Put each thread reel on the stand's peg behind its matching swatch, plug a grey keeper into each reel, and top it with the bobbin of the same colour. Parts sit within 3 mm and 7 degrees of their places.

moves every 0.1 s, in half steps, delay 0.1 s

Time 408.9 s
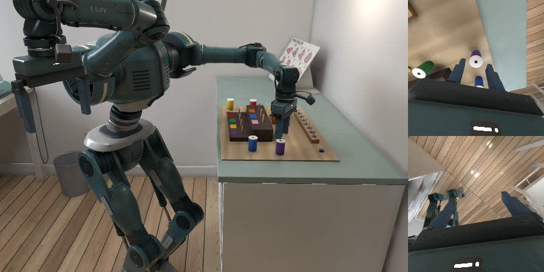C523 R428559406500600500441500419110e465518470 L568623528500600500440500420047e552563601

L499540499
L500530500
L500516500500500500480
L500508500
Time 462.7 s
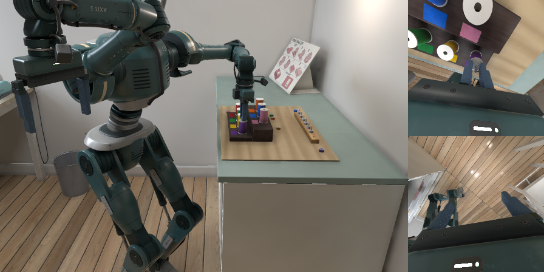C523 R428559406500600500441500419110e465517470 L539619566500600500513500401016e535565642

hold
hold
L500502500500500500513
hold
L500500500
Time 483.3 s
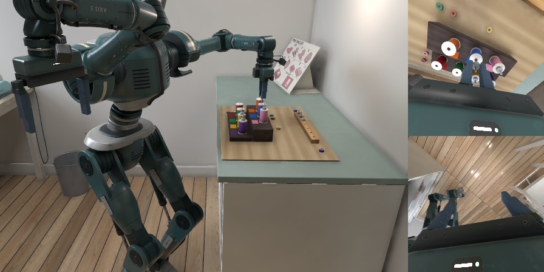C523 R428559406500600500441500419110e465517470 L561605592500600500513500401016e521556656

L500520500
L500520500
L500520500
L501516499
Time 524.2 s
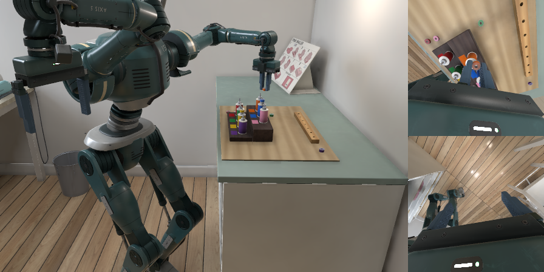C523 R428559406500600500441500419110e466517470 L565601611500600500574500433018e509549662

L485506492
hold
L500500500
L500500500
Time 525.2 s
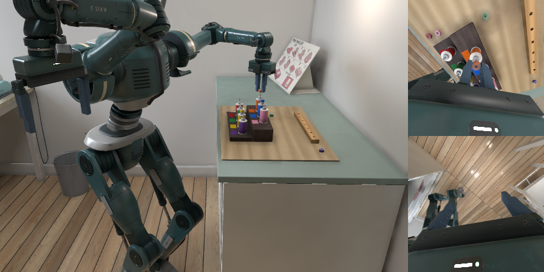C523 R428559406500600500441500419110e466517470 L562604609500600500574500433018e509548663

L500522500
L501518499
L501512499
hold
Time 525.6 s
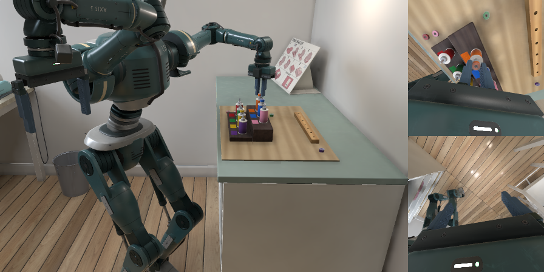C523 R428559406500600500441500419110e466517470 L562608609500600500574500433018e509548663

hold
hold
L500502500500500500514
hold
hold
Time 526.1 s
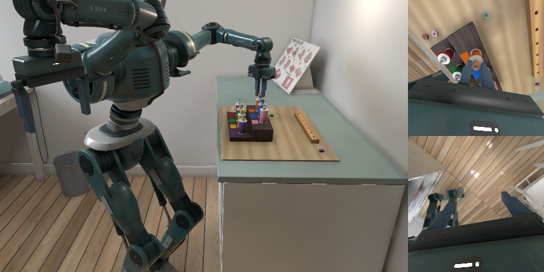C523 R428559406500600500441500419110e466517470 L562609609500600500574500433019e509548663

hold
L501486501
L503466503500502500500
L509462510500512500500
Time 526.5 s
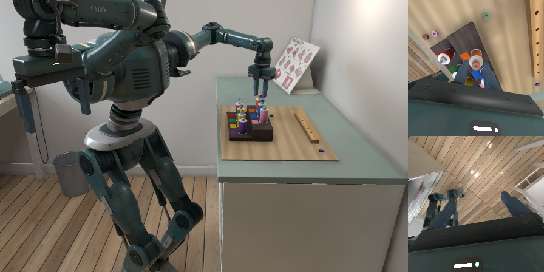C523 R428559406500600500441500419110e466517470 L562608609500600500574500433032e509548663

L523480522500526500500
L532508533500536500500
L535532536500538500500
L535548536500538500500
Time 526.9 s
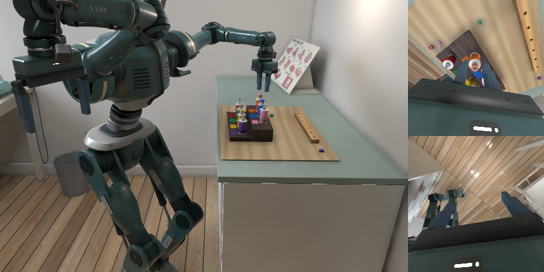C523 R428559406500600500441500419110e466517470 L567605614500600500559500419032e509548663

L537558534500540500500
L537566534501538499500
L534572534500536497500
L531572531499534499500
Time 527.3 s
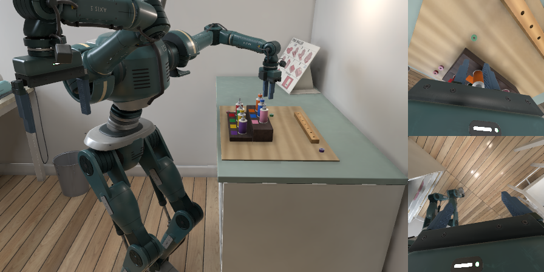C523 R428559406500600500441500419110e466517470 L575618622500600500535500406032e512550661

L527566527500530500500
L520556519501522499500
L513544515501516499500
L508526509
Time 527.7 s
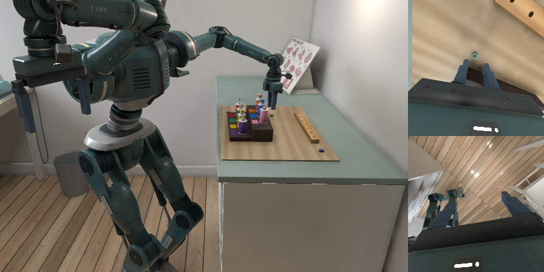C523 R429559406500600500441500419110e466517470 L580631627500600500516500401032e516552659

L504512504500504500500
hold
hold
hold
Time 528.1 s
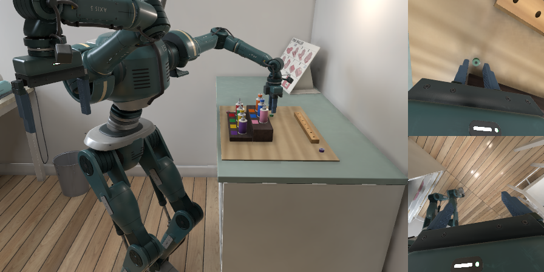C523 R428559406500600500441500419110e466517470 L580633628500600500513500401032e517553659

L499508499
L499516499
L499522499
L500522500
L500516500
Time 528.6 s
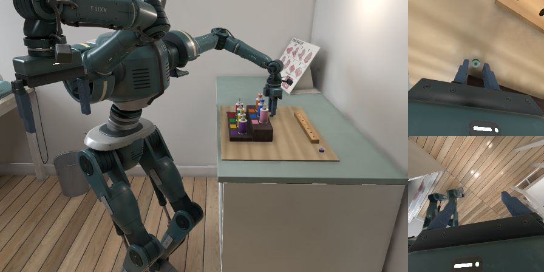C523 R428559406500600500441500419110e466517470 L580637627500600500513500401032e518553658

L500508500500500500482
hold
L500502500
hold
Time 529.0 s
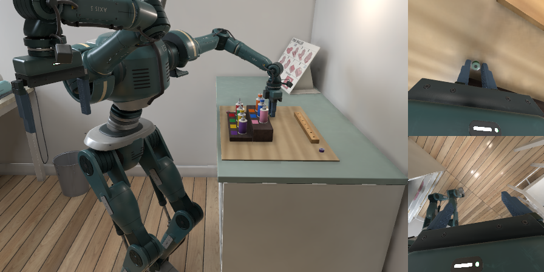C523 R428559406500600500441500419110e466517470 L580638627500600500513500401020e518554658

hold
hold
L500502500500500500495
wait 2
L500478500
L499450499
L494416497e475488514
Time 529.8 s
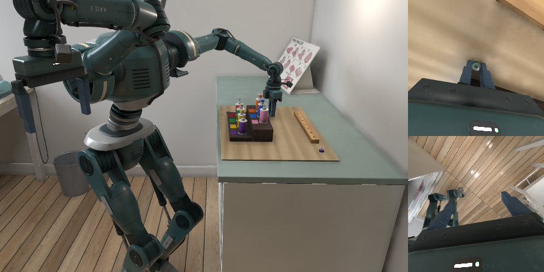C523 R428559406500600500441500419110e466517470 L580637627500600500513500401018e518553658

L488396492
L477388486
L466394477
L446406465
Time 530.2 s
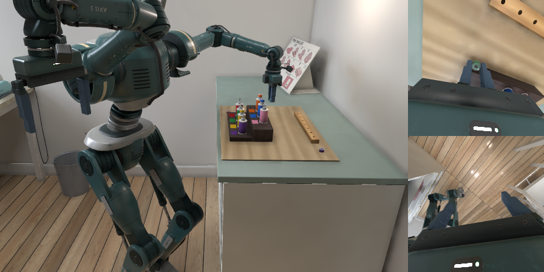C523 R428559406500600500441500419110e465517470 L578617626500600500513500401018e512550661

L431424454
L416452446
L409480442e470494511
L407506439
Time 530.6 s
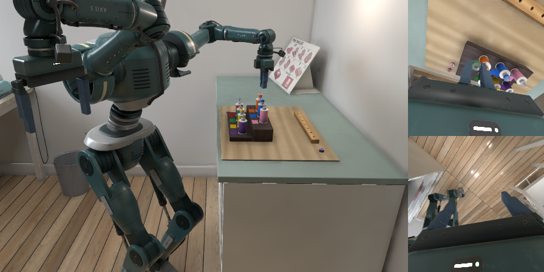C523 R428559406500600500441500419110e465517470 L561600615501600501513500401018e503546665

L415524442
L427536453
L444538462
L459536473
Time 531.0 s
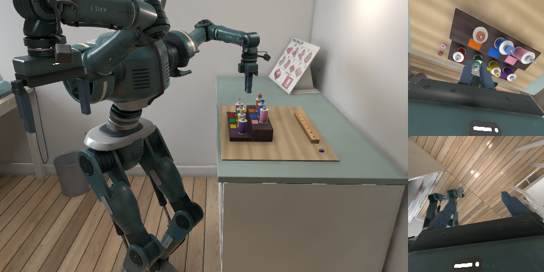C523 R428559406500600500441500419110e466517470 L545605605500600500513500401018e501545666

L473528482
L486516491
hold
hold
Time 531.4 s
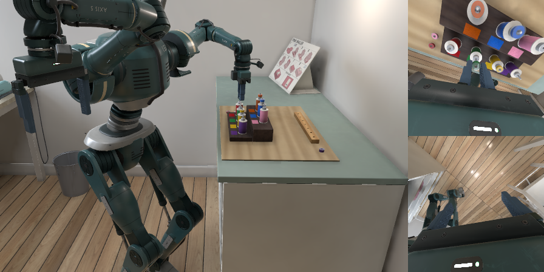C523 R428559406500600500441500419110e466517470 L540610601500600500513500401018e501545665

hold
L500506500
L500514500
L500520500
L500520500
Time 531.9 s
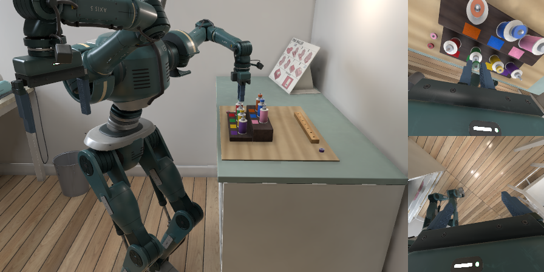C523 R428559406500600500441500419110e466517470 L540612601500600500513500401018e501545665

L500522500
L500522500
L500518500
L500512500
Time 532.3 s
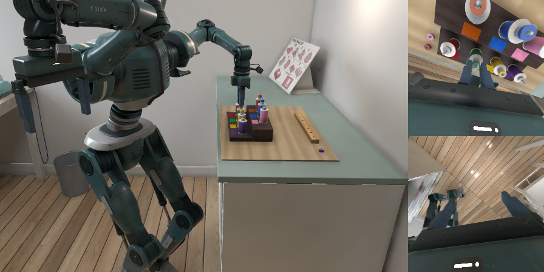C523 R428559406500600500441500419110e465517470 L540616601500600500513500401018e503545665

L500506500
hold
hold
L500500500
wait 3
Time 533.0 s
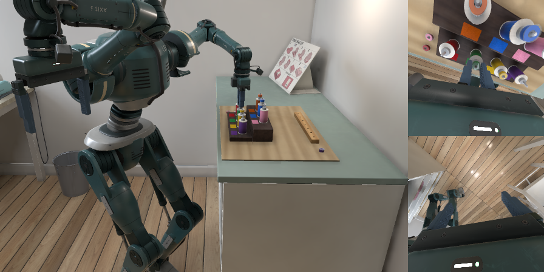C523 R428559406500600500441500419110e466517470 L540617601500600500513500401018e503545665

L500500500500500500514
hold
hold
hold
L501494501
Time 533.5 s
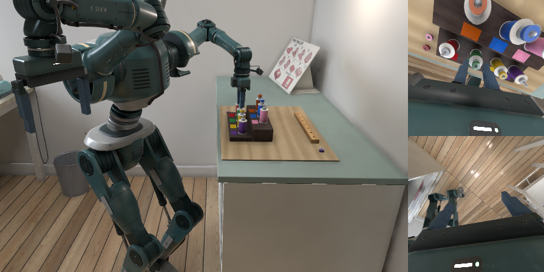C523 R428559406500600500441500419110e466517470 L540617601500600500513500401032e503545665

L498478504
L495466518500502500500
L486466550500506500500
L478480577500510500500
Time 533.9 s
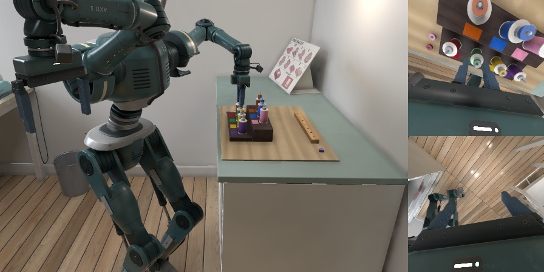C523 R429559406500600500441500419110e466517470 L539612604500600500512500401032e495542667

L475500588500512500500
L475518588500512500500
L478536585500512500500e425490501
L479550575500510500500
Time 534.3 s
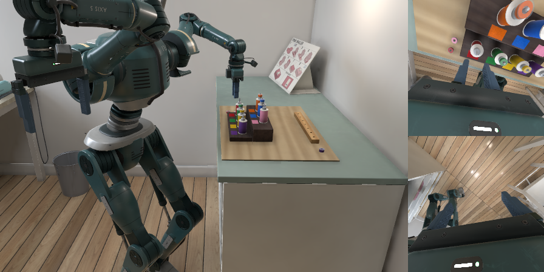C523 R428559406500600500441500419110e466517470 L534613622500600500504500400032e476536668

L483562567500508500500
L485564554503508500500
L490558539503506500500
L493548528500504500500
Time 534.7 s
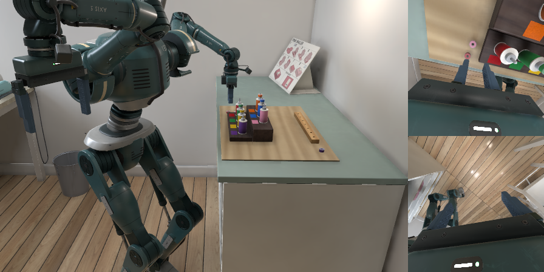C523 R428559406500600500441500419110e465517470 L530626635500600500497500400032e472536668

L496538520
L498526513e503510503
L498514504
L499504501
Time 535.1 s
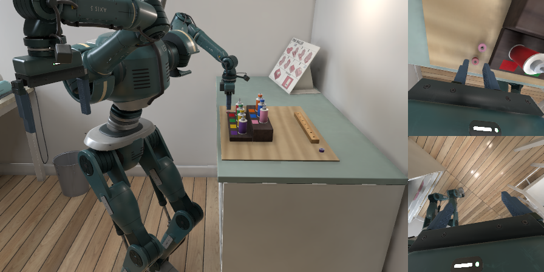C523 R428559406500600500441500419110e465517470 L530633639500600499496499400032e473538668

hold
hold
L500508500
L499516501
L499520501
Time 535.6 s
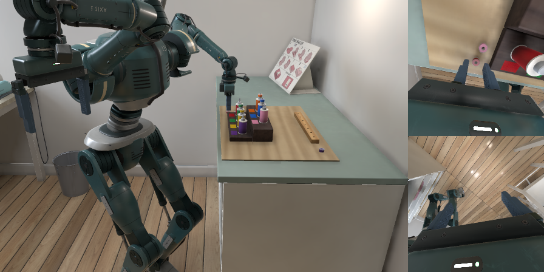C523 R428559406500600500441500419110e465517470 L529634639500600499496499400032e474538668

L500520500
L501514499
L500508500500502500482
L500504500
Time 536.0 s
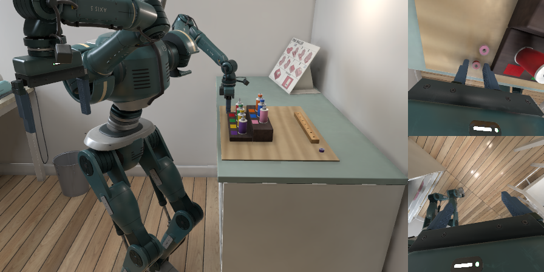C523 R428559406500600500441500419110e465517470 L529638639500600499496499400032e476539669

hold
hold
L500482500
L500462497500500500495
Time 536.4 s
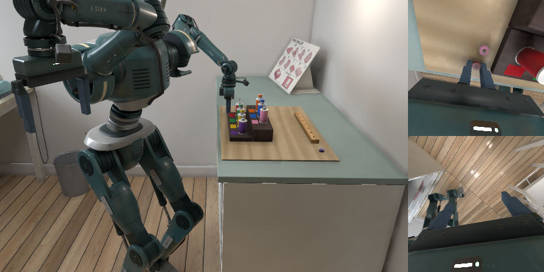C523 R428559406500600500441500419110e465517470 L529638639500600499495499400019e476539669

L503438492e472488496
L509422483e472490496
L517418471e489490497
L522424461e507492499
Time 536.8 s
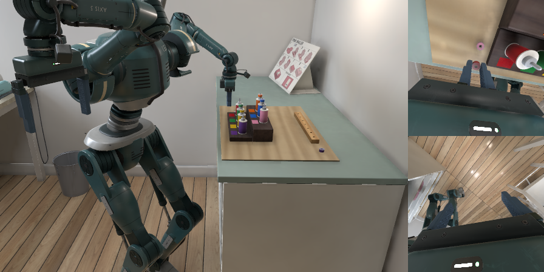C523 R428559406500600500441500419110e466517470 L531624637500600500495500400019e470536668

L525434450e525498501
L528446445e544508501
L529464446
L528480450
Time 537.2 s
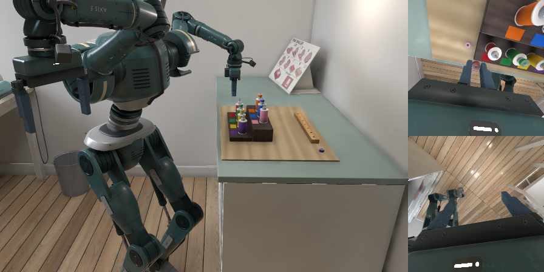C523 R428559406500600500441500419110e466517470 L535612628500600500495500400019e475536668

L522494461
L516502470
L509504483
hold
